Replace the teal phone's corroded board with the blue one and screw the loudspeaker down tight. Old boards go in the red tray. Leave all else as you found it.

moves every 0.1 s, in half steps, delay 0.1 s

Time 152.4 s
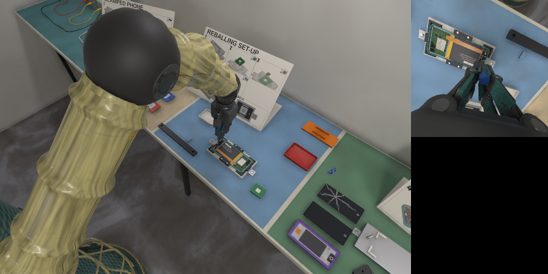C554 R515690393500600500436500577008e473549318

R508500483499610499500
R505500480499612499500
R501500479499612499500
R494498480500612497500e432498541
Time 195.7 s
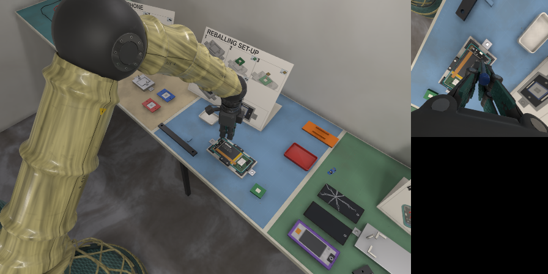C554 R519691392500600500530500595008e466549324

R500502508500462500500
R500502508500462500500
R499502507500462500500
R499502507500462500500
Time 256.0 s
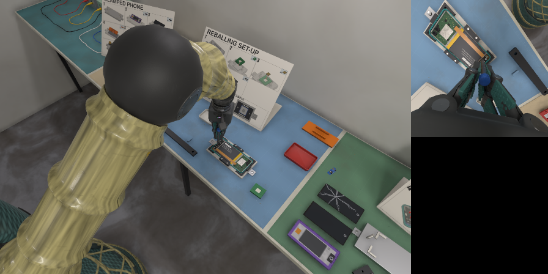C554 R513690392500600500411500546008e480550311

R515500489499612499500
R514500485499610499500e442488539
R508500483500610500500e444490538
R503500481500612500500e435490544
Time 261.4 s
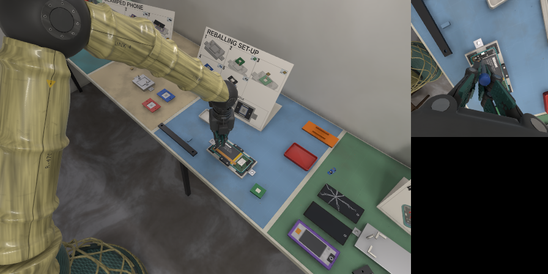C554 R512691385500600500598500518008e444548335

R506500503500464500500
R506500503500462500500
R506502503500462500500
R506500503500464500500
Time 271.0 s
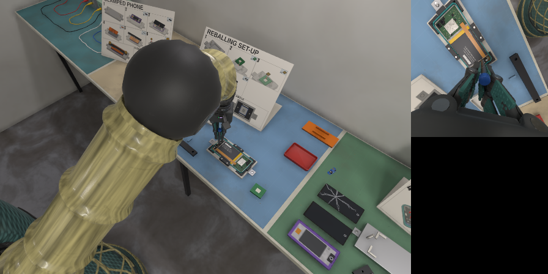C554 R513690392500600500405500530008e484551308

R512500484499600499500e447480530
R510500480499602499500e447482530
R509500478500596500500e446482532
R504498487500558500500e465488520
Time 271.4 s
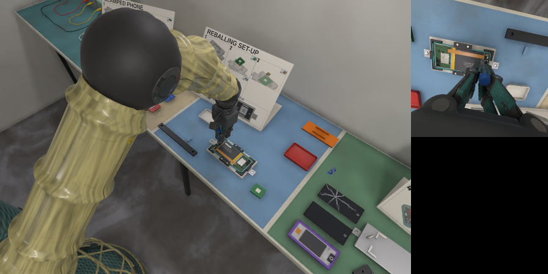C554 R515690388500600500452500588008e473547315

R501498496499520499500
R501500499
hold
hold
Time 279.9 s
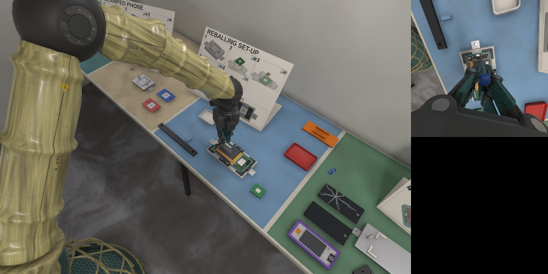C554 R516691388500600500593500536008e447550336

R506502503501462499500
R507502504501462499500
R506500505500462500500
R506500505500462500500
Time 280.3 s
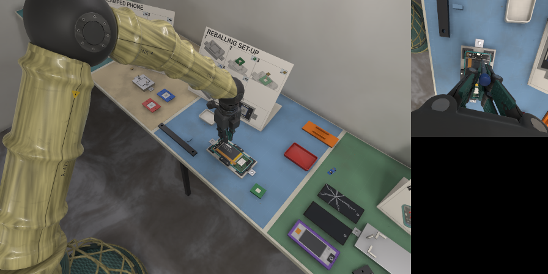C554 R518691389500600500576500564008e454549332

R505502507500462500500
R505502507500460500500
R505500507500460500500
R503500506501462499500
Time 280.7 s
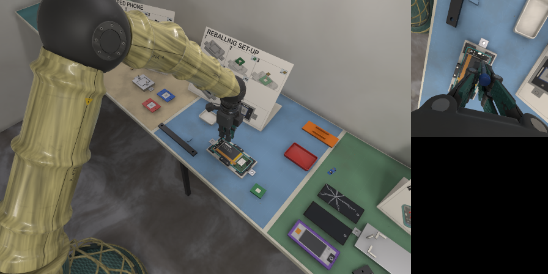C554 R519691390500600499554501584008e460549329

R503502506501462499500
R502502507500462500500
R500502508501462501500
R502502507501462501500
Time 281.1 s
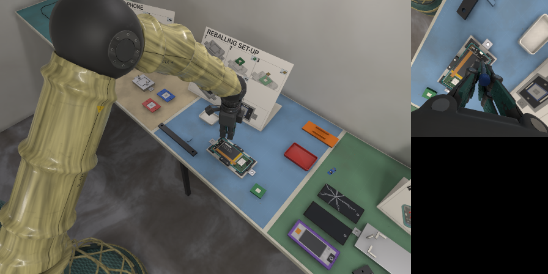C554 R519691392500600499531501595008e463549327

R502502507501462499500
R500500508501462499500
R499502510500462500500
R499502510500462500500
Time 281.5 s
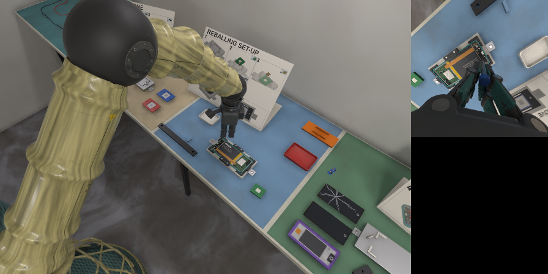C554 R519691393500600500499500600008e469550323

R499502507500460500500
R496502507501460501500
R496502507501462501500
R496500507500462500500
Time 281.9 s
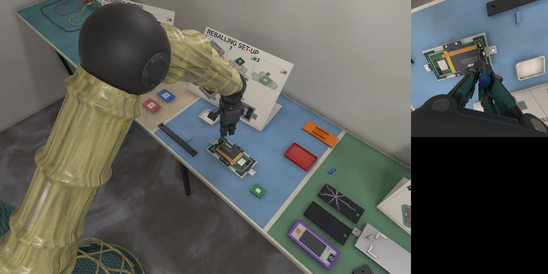C554 R519691395500600500469500595008e474551320

R496502507501462499500
R496502507503462500500
R496502507501462501500
R495500506500462500500
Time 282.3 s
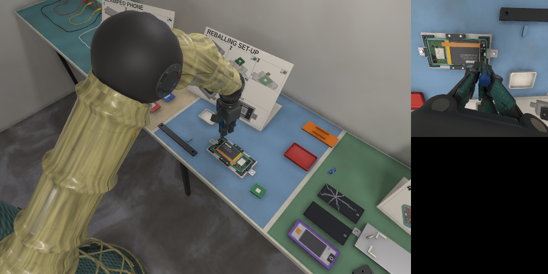C554 R518691397500600500443500582008e479552317

R495500506500462500500
R493502505501462501500
R493502505501462501500
R494500503500470500500
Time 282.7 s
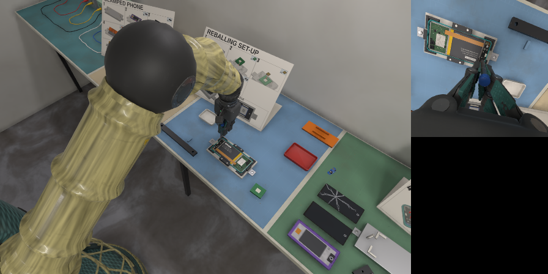C554 R517691398500600500424500565008e482554315

R496500502500486500500
hold
hold
hold
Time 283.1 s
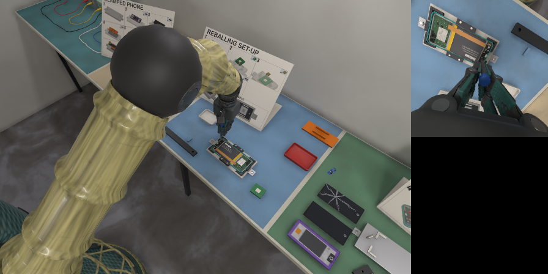C554 R517691398500600500418500557008e484554314

R499502501500492500500
R494502503500476500500
R493502505500466500500
R492500503501464501500
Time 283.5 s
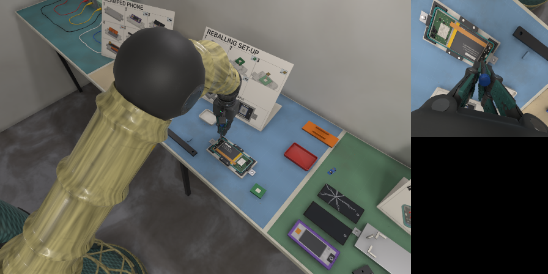C554 R516691398500600499410501544008e485555313

R492502503501464501500
R493502502500462500500
R492502500500462500500
R492502500501464501500
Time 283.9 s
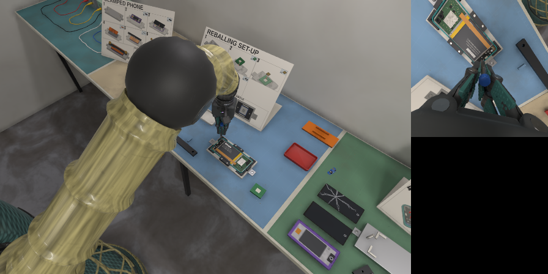C554 R514691399500600500401501517008e489556310

R492502500501464501500
R492502500500462500500
R492502500500462500500
R490502499501464501500
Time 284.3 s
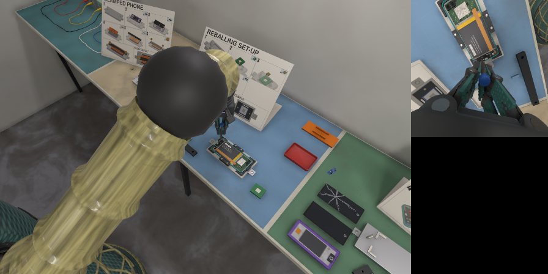C554 R513691399501600500400501493008e492558308

R491502498501464501500
R493502496499462501500
R491502498499462501500
R493502496500464500500
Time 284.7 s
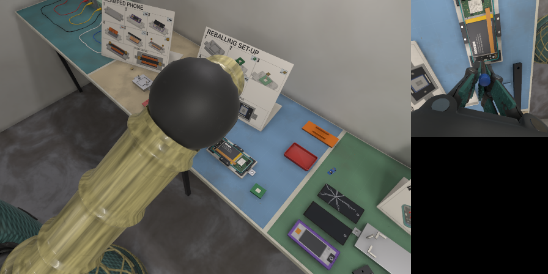C554 R511691398500600500407500462008e496560304

R493502496501464501500
R493502496501464501500
R494502495499464501500
R494502495499462501500
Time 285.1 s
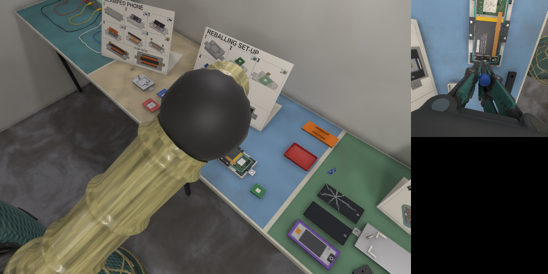C554 R510691398500600500421500438008e500562301

R494502495500462500500
R493502493501464501500
R494502495501464501500
R495502493500464500500
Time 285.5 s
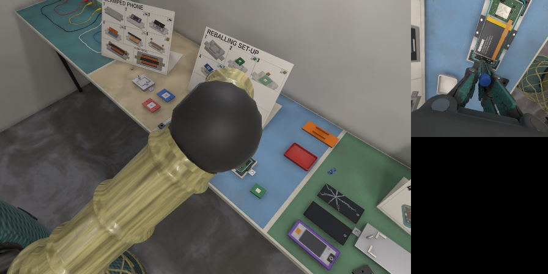C554 R509691396500600500442501419008e503564298

R495500493499464501500
R495500493499462501500
R497500492500462500500
R497502492500464500500
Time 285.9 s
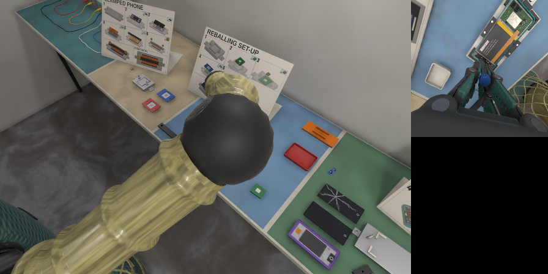C554 R508691395501600500466500406008e507566295

R497500492499464501500
R498500493499464501500
R498500496500472500500
R499500499500486500500
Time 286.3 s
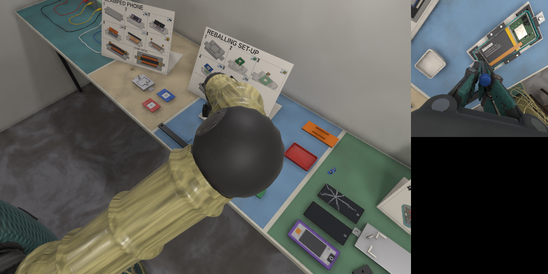C554 R508691393500600500491500400008e510569292

hold
hold
R500500497500492500500
R498498496500482500500
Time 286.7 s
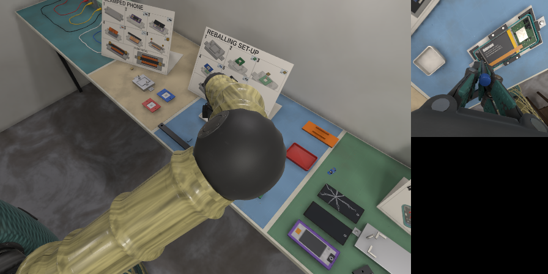C554 R508691393501600500495500400008e510569291

R498498496500480500500
R498498496499480501500
R498500496499480501500
R498500496500480500500
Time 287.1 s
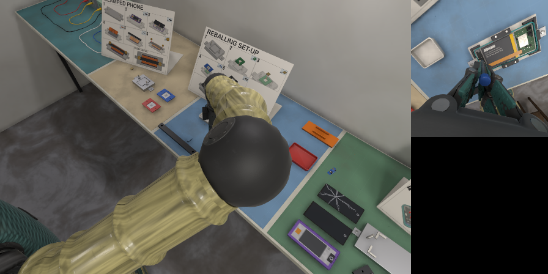C554 R508691392500600500511500401008e512571290

R497500494500480500500
R496498496500482500500e511510488
R494498497500486500500
R496500496500490500500
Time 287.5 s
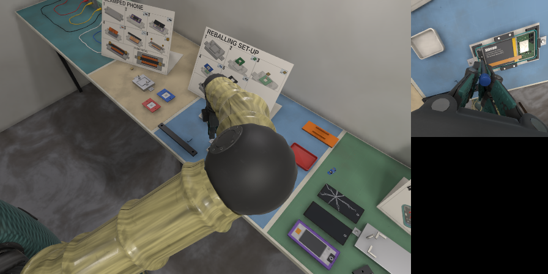C554 R507691391500600500524500403008e514572288

R496498496500492500500
R496496499500494500500
R497494500
R497496497500502500500
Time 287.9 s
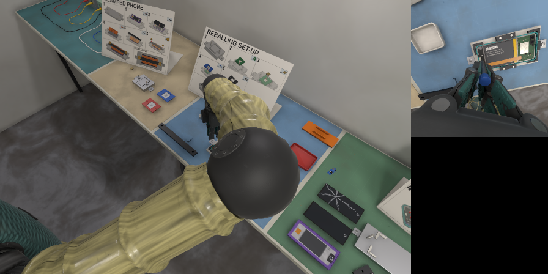C554 R507690391500600500528500404008e514572287

R494496489500520500500
R492498479500538500500
R492498473500546500500
R490500475500544500500
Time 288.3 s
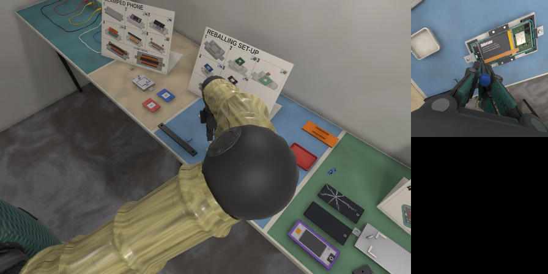C554 R505690387500600500505500400008e512568285

R495500485500528500500
hold
hold
hold
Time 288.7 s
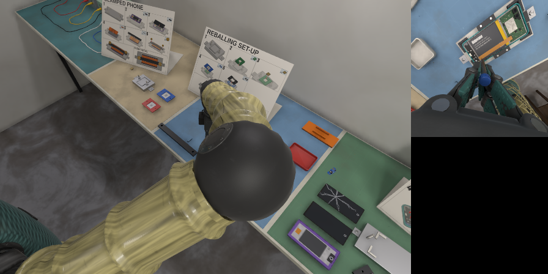C554 R505690385500600500492500400008e510566285

hold
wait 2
R506490511494510503500
R515482525488522510500e503516527
R529490546477540517500e503534562
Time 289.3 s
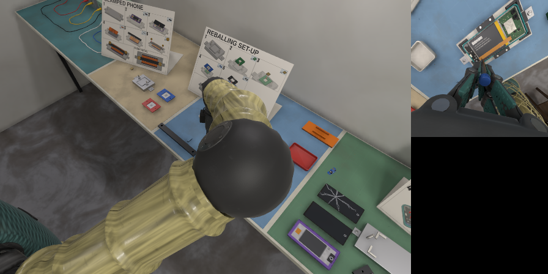C554 R506688387498600497488497401008e510566286

R542504561467554518500e497550598
R544512570461558519500
R542512569460556517500
R535508557464548513500
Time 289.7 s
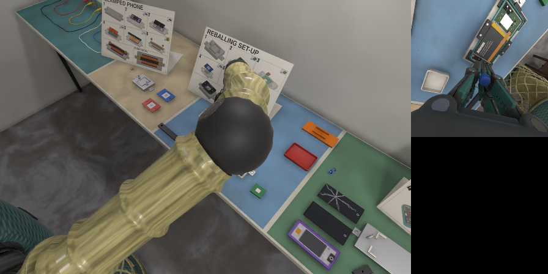C554 R516689401476594475450466420008e508580311

R526506543469536507500
R515510525482520502500
R505514510492508500500
R500510500
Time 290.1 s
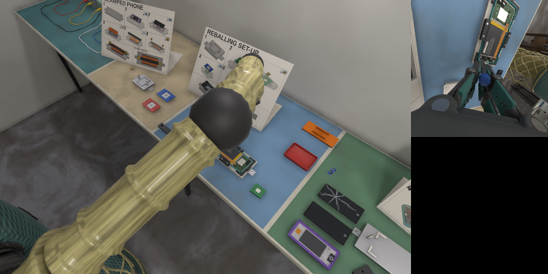C554 R520692408467588466439453437008e505589323

hold
R500500500501500499500
hold
hold
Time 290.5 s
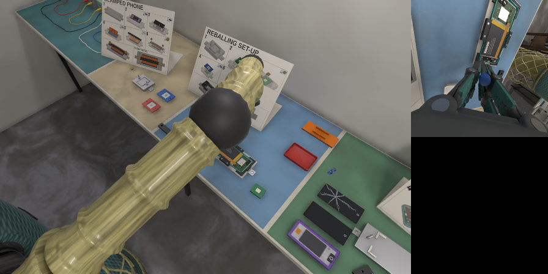C554 R520692408468588466439453437008e505589324

hold
R499502499
R499506499
R499508499
R499506499
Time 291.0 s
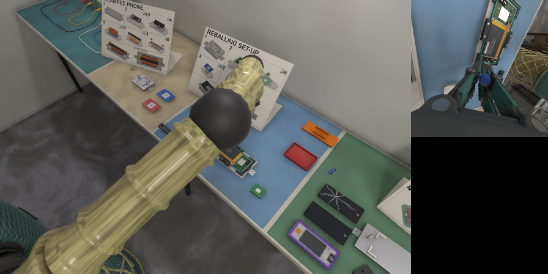C554 R520693407468588466438453437008e506590324

R499504499
hold
hold
hold
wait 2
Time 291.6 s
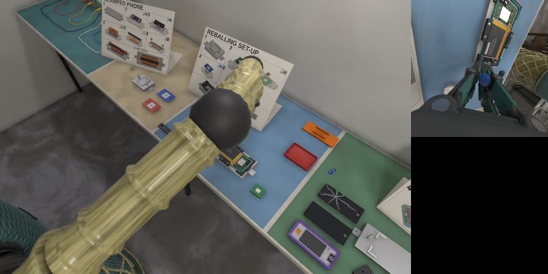C554 R520694407468588466438453436008e506590324

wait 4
R497504497
hold
hold
R499506499
hold
hold
R499502499
R500500500
hold
hold
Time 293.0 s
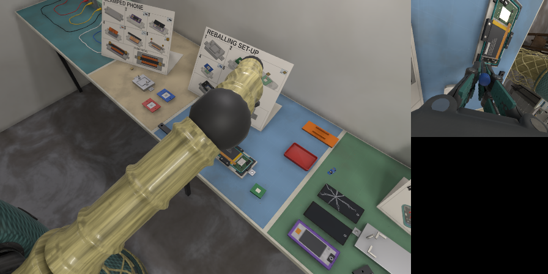C554 R520694407468588466439453437008e506590324

hold
R499500501
hold
hold
R500498500
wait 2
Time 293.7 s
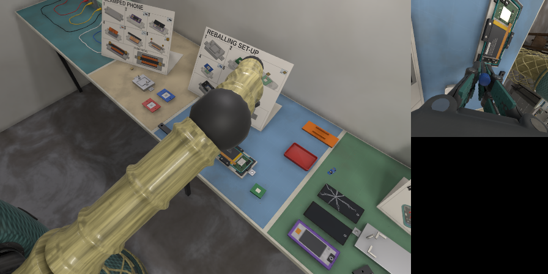C554 R520694408468588466438453437008e506590324

hold
hold
R500500500
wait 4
R499500501
hold
hold
hold
R499500499
hold
hold
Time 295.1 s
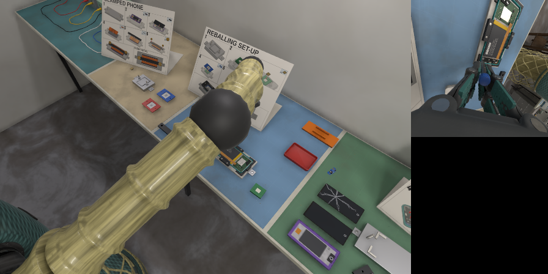C554 R520694408468588466438453437008e506591324

hold
hold
R497500500
hold
hold
R500500500
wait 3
R499500499
hold
hold
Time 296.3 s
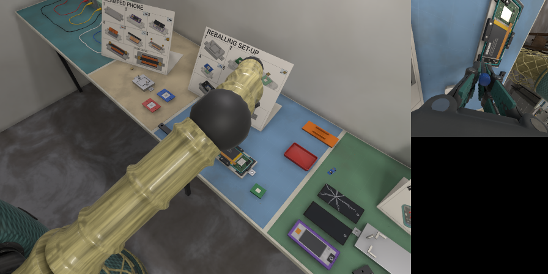C554 R520695407468588466439453437008e506591324

R499500501
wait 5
R499500499
hold
hold
hold
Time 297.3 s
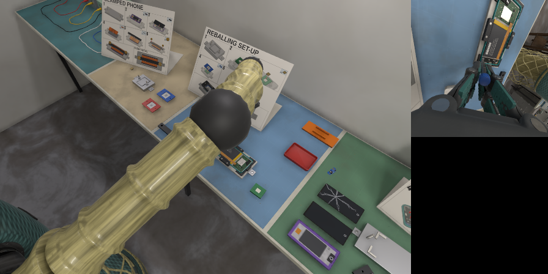C554 R520695407468588466439453437008e506591324

R500502500
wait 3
R497502500
R497502497
hold
hold
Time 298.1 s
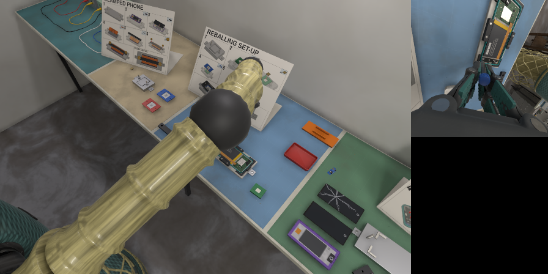C554 R520695407468588466439453437008e506591324

hold
R497502497
hold
hold
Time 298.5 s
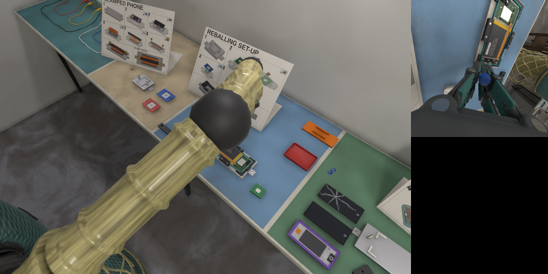C554 R520695407468589466438453436008e506590324

hold
hold
R497502497
R496502496
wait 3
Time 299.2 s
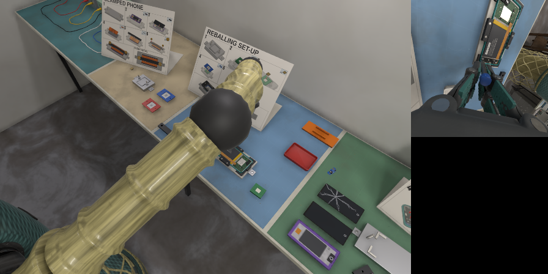C554 R519695407468589466438454436008e506590323

hold
R496502496
hold
hold
hold
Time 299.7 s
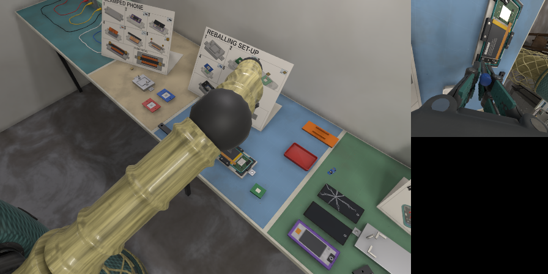C554 R519695407468589466438454436008e506590323

R496502499
hold
hold
hold
R497502497
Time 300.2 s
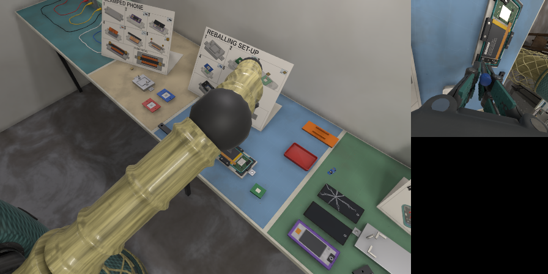C554 R519695407468589466438454436008e506589323

hold
hold
R496502496
hold
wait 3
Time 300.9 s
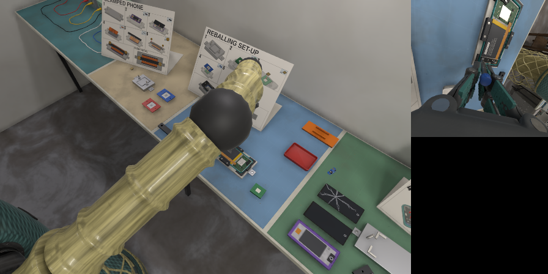C554 R519695406468589467438454436008e506589323

R496504496
R494504495
hold
hold
hold
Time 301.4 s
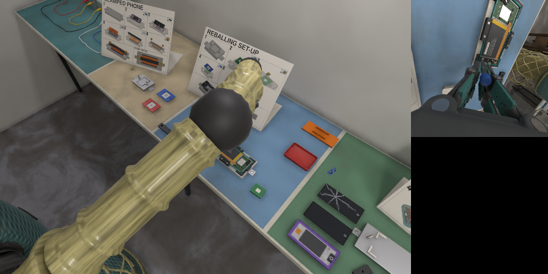C554 R519694406469589467438454436008e506589323

R496504496
R494504495
hold
hold
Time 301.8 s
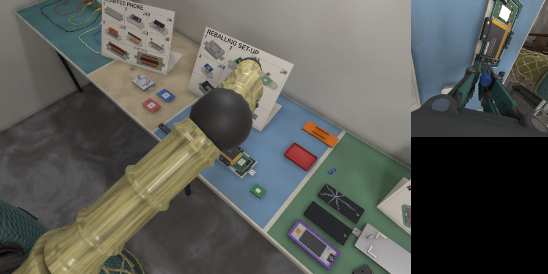C554 R519694406469589467438455436008e506588322

hold
hold
R494502495
hold
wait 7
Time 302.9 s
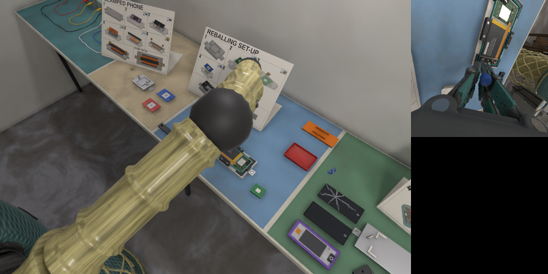C554 R519694406469589467438455436008e506588322

R494500495
hold
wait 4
R494500497
hold
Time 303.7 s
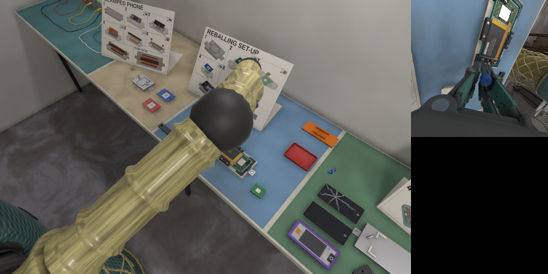C554 R519694406469589467438455435008e506588322

hold
hold
R494498495
hold
hold
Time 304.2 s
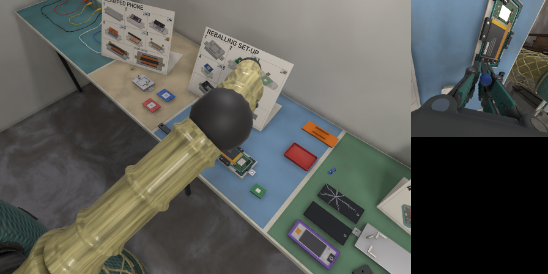C554 R519694406469589467438455435008e506588322

hold
hold
hold
R493496496
hold
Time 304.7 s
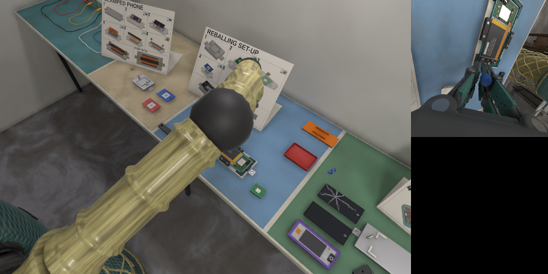C554 R519694406469589467438455435008e506588322

hold
hold
hold
hold
